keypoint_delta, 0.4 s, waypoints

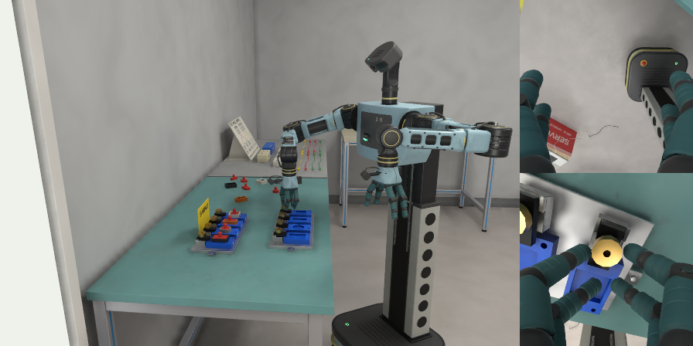R 109 561 1611, 0 100 0, -21 0 98, 29, tips 18 -22 131, 19 23 131, -19 12 128, -19 -13 128. L 372 422 1168, 0 100 0, -37 0 93, 112, tips 19 66 131, 19 -66 131, -19 -66 131, -19 66 131. Base. Camera 621, -1 25 97, 100 3 0

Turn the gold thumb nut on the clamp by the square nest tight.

R498498504512500499488500501t500499500i500501500m500510502r500490502 L500500501499500499499499499 B500500500
